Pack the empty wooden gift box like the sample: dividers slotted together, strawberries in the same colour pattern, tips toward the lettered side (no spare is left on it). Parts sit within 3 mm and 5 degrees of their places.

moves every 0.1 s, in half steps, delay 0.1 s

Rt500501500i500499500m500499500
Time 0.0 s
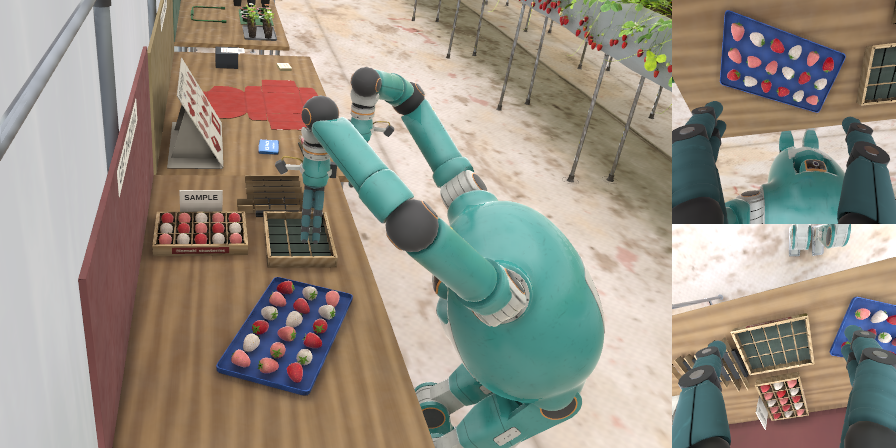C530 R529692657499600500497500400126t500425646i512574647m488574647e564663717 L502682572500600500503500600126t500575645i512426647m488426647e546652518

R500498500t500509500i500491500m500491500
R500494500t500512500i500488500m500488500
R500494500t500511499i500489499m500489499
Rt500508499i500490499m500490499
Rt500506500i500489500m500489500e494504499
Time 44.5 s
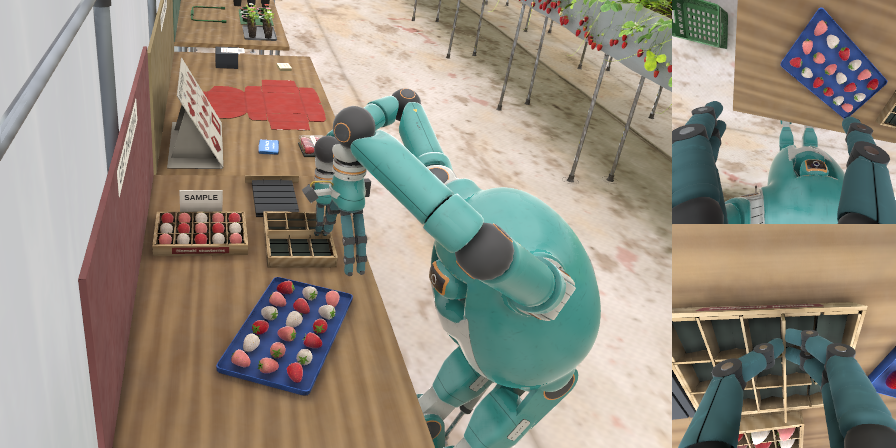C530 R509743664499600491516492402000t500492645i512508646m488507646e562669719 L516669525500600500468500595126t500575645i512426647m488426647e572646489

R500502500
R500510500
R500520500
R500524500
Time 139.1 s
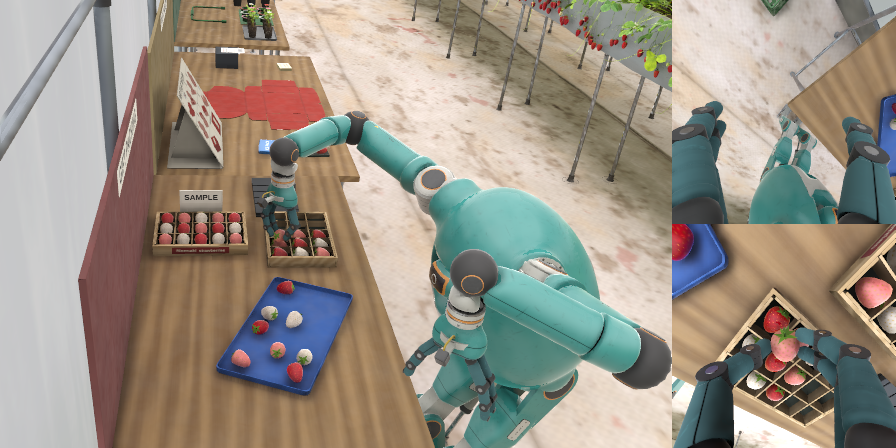C530 R482737650500600500425500566026t500478645i512520647m488522647e530682707 L563701469500600500418499557126t500575645i512426647m488426647e632671459

R486500602503556500500
R488500587500548500500
R492506559500532500500
R496514532501516502500
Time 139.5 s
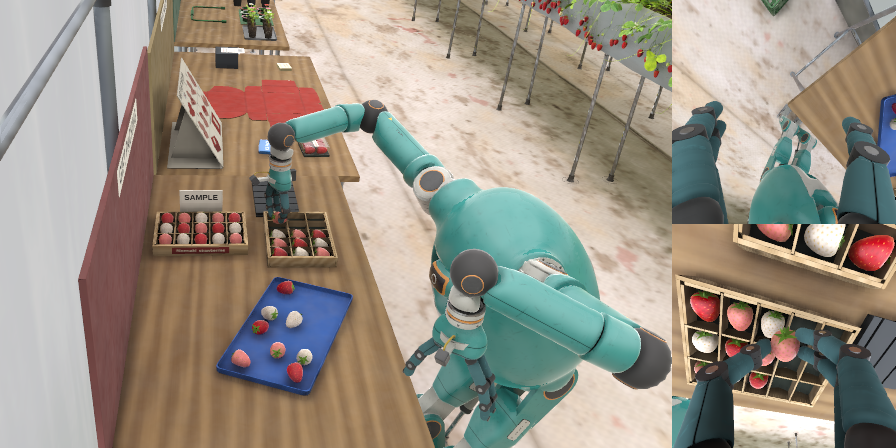C530 R478737672500600500459500591026t500478645i512520647m488522647e541676713 L563701469500600500418499557126t500575645i512426647m488426647e632671459

R499512513503506500500
hold
R499500498500500500500
hold
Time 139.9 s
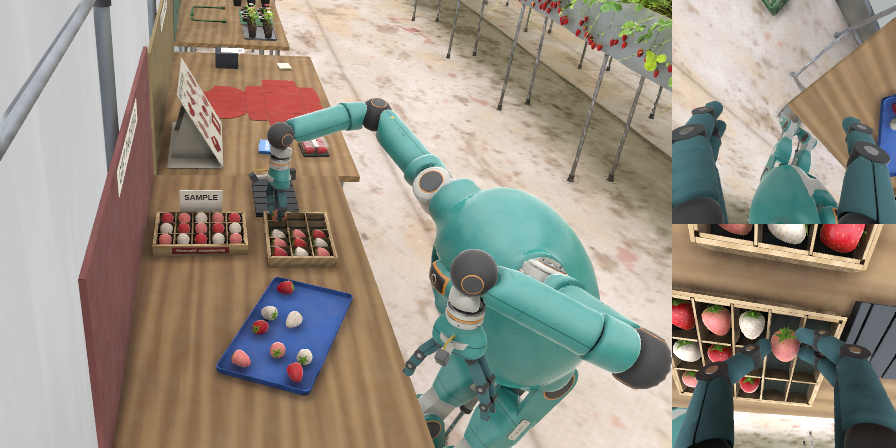C530 R478739676500600501467500594026t500478645i512520647m488522647e542675714 L563701469500600500418500557126t500575645i512426647m488426647e632671459

hold
R499510498i500499500
R496522498t500501500
R496526498m500499499
R497522500
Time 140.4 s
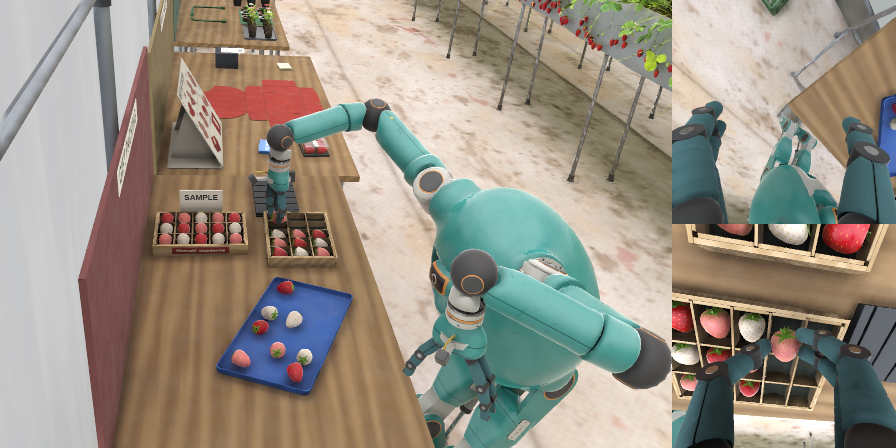C530 R477741676500600500466500594027t500478645i512521647m488522647e542676714 L563701469500600500418500557126t500575645i512426647m488426647e632671459

R500514500
Rm500499500
R500500500498500501500
hold
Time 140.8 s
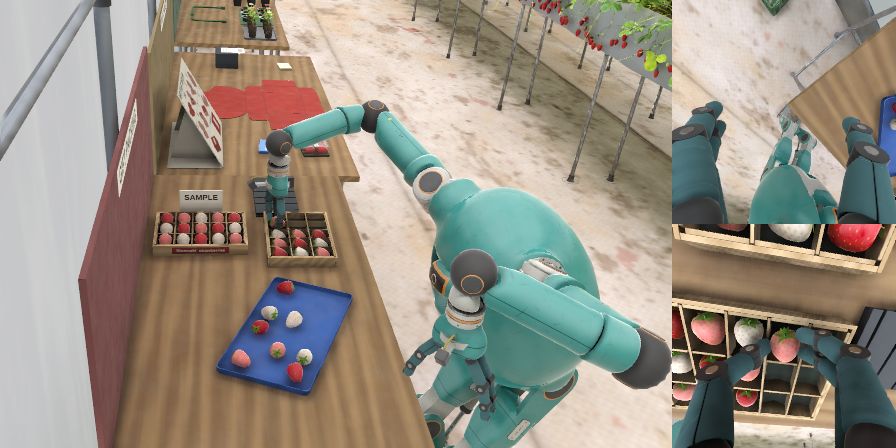C530 R477745676500600500466500594027t500478645i512521647m488523646e541677714 L563701469500600500418500557126t500575645i512426647m488426647e632671459

hold
Rt500499500i500501500m500501500
hold
hold
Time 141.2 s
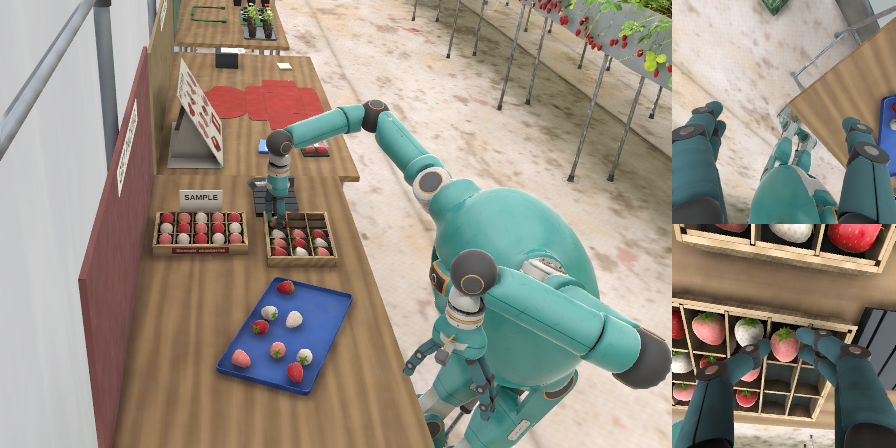C530 R477744676500600500466500594028t500477645i512521647m488523647e541677714 L563701469500600500418500557126t500575645i512426647m488426647e632671459

Rt500499500i500501500m500501500
Rt500499500
Rt500499500
Rt500499500i500501500
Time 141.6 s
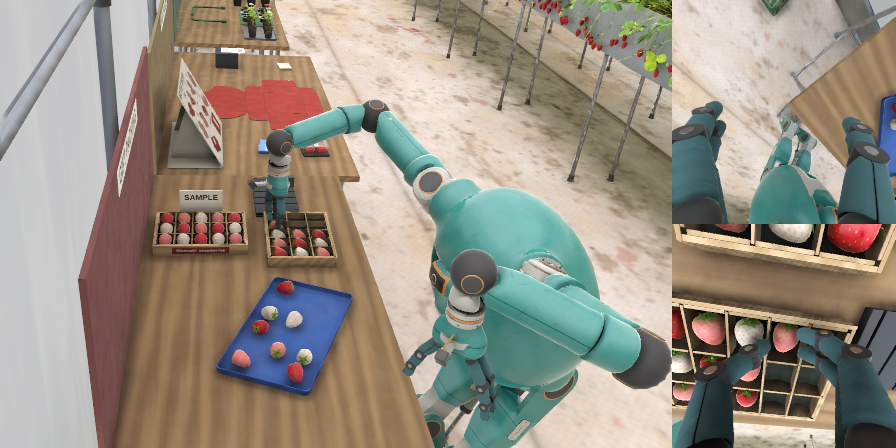C530 R477744676500600500467500594030t500476646i512522647m488524647e541677714 L563701469500600500418500557126t500575645i512426647m488426647e632671459

Rt500499500
Rt500499500
Rt500499500i500501500
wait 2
R496490501499500513500t500505500i500494500m500495500
R491482501500502527500
R493492500497502531500t500505500i500494500m500495500
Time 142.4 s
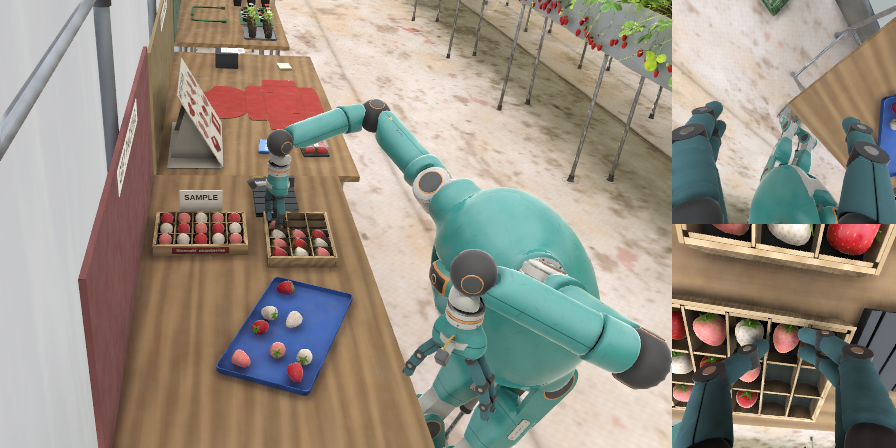C530 R476744676496600500467499594030t500476646i512522647m488523647e543675714 L563701469500600500418500557126t500575645i512426647m488426647e632671459

R493510500498500528500t500505500i500495500m500495500
R494514499500500517500t500505500m500495500
R497508500t500501500m500499500
R500504500t500501500i500498500m500499500
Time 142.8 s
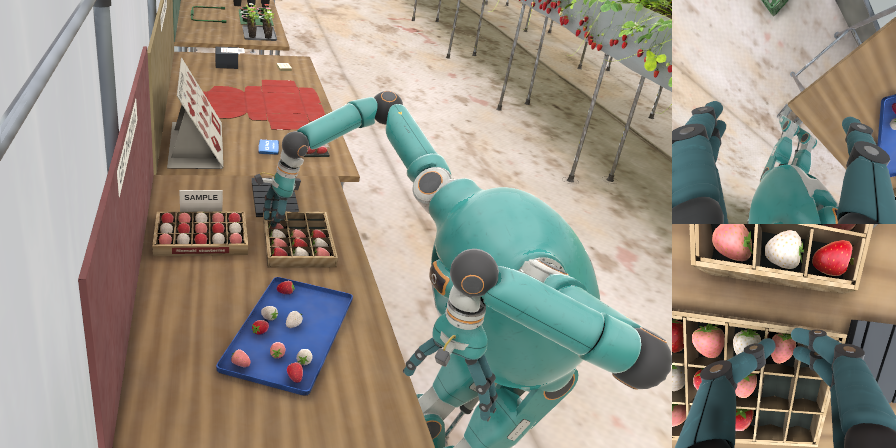C530 R474744676477597499468493595017t500483646i512516647m488517647e550670716 L563701469500600500418500557126t500575645i512426647m488426647e632671459

Rt500501500m500499500
hold
Rm500498500
Rt500501500
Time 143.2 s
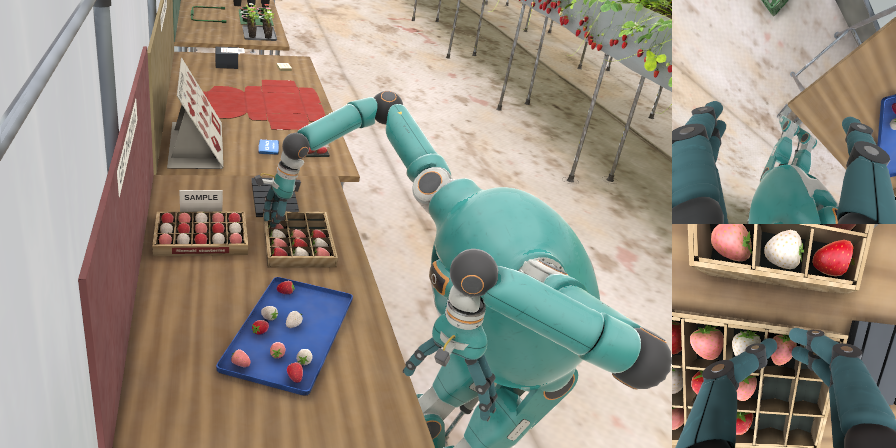C530 R474744676477597499468493595014t500484646i512514647m488516647e550670716 L563701469500600500418500557126t500575645i512426647m488426647e632671459

R500500500500496500500
R502500499500478500500i500501500
R503500500500462500500m500498500
R503494500500472500500
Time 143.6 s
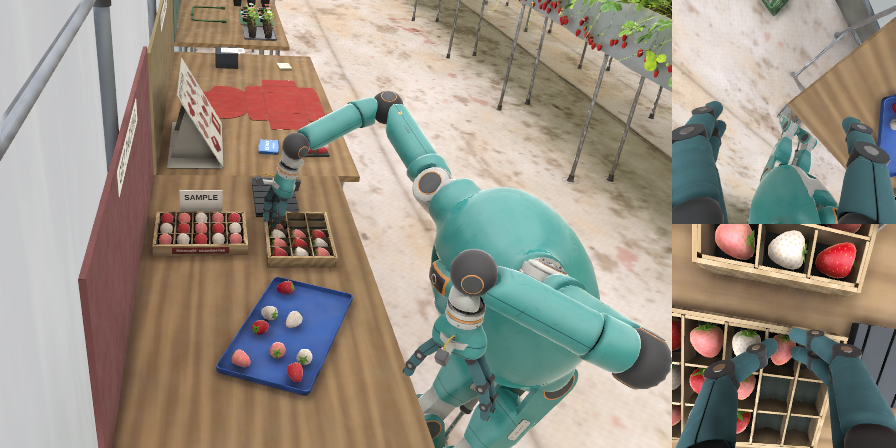C530 R475744676477597497462493592013t500485646i512514647m488515647e550670716 L563701469500600500418500557126t500575645i512426647m488426647e632671459

R503488500
R503480500e508502504
R508476504m500501500
R526482516m500501500
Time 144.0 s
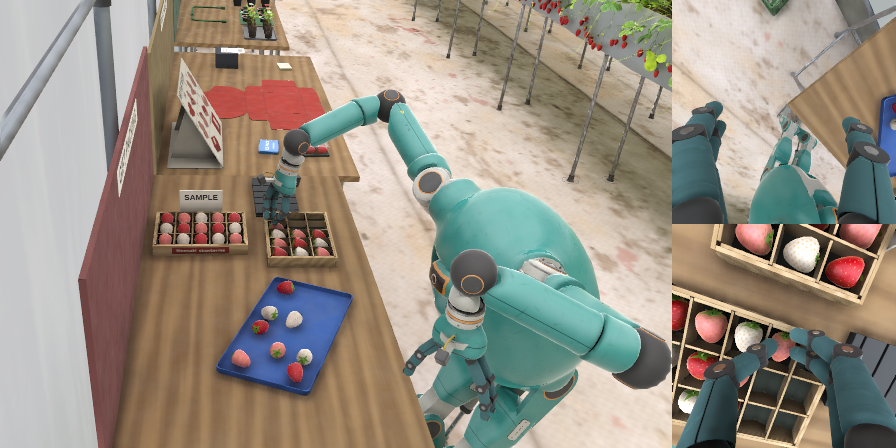C530 R475742676477597495451493587013t500485646i512515647m488513647e552669716 L563701469500600500418500557126t500575645i512426647m488426647e632671459

R542492525
R531496517
hold
R500502500
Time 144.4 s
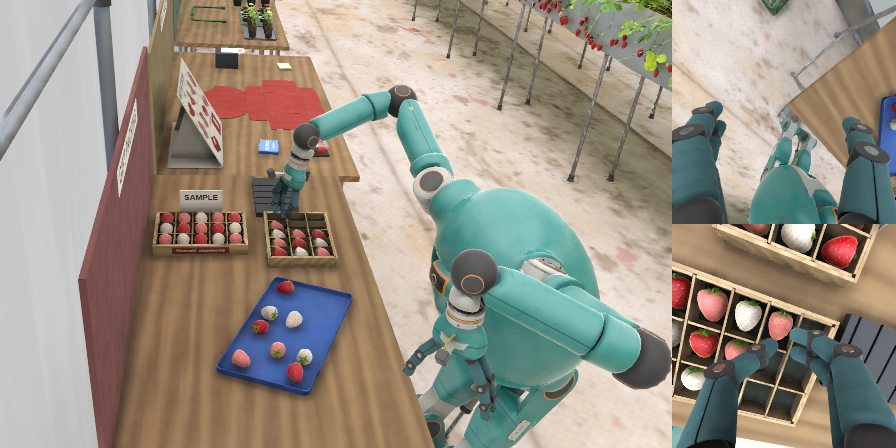C530 R482739680477597495451493587013t500485646i512515647m488514647e559665717 L563701469500600500418499557126t500575645i512426647m488426647e632671459

hold
R499500496500498500500t500496500i500503500m500504500
R498498477499496498500t500488500i500512500m500512500
R497500451500494497500t500484500i500516500m500516500
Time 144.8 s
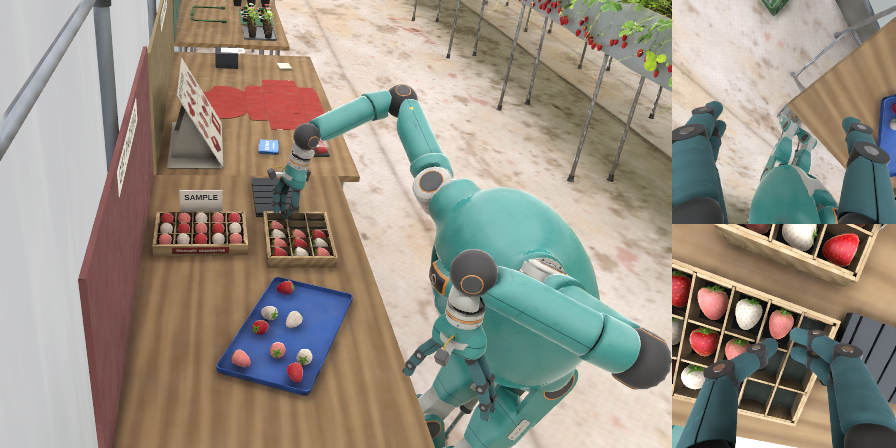C530 R482739679477597494450493586014t500484646i512515647m488515647e559665717 L563701469500600500418500557126t500575645i512426647m488426647e632671459

R497500419502490496500
R496500393501486494500
R494500380501484492500
R493500378503484493500
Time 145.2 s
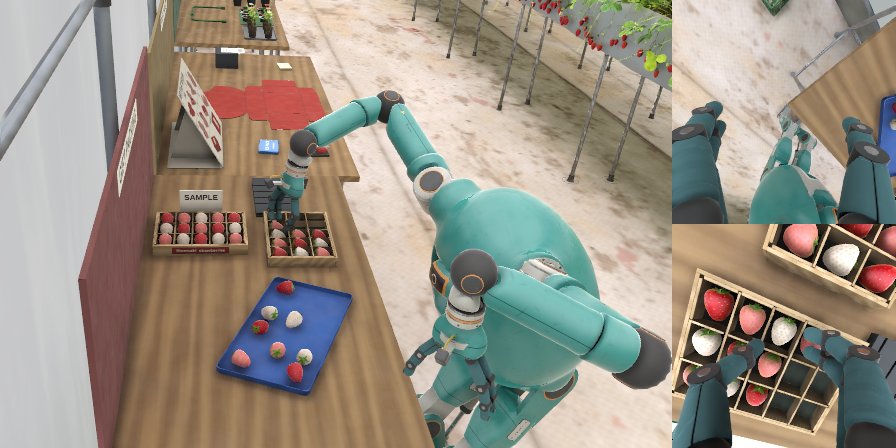C530 R481739663481598493444494582045t500469646i512530647m488530647e548671715 L563701469500600500418500557126t500575645i512426647m488426647e632671459

R493500375503486493500
R493500375503486493500e399552432
R493500375503484493500e404544418
R496498376503484493500e411538404
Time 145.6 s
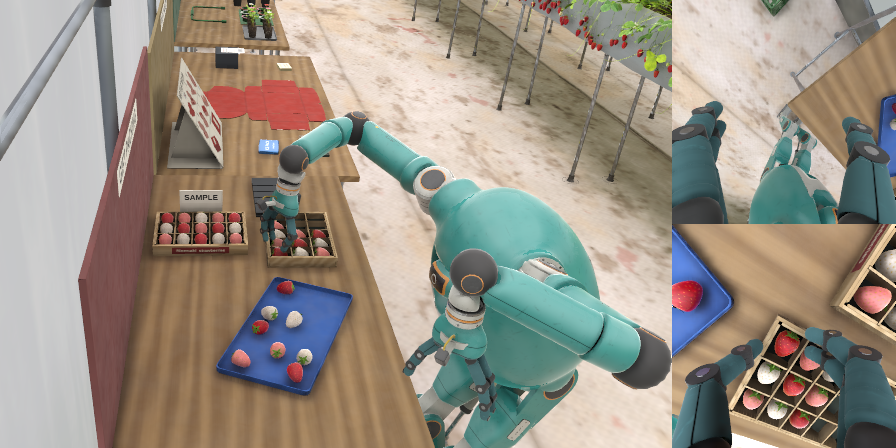C530 R480739636487599494434496575046t500468646i512531647m488531647e525685704 L563701469500600500418500557126t500575645i512426647m488426647e632671459

R496500376503484493500
R493498375503484493500
R496504376504484495500
R495500374504484495500
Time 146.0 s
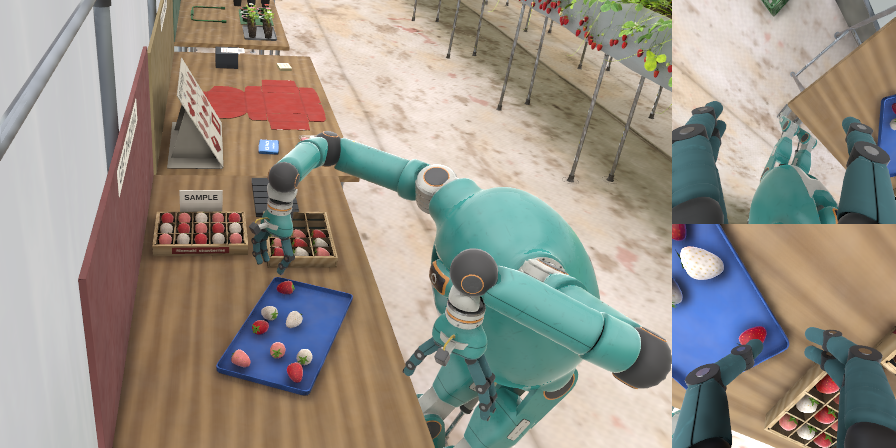C530 R479739609493600495425498567046t500468646i512531647m488531647e508692681 L563701469500600500418500557126t500575645i512426647m488426647e632671459

R496500376504484495500
R496500376504484495500
R495500381502486496500e488494374
R495502391502486496500e499490386
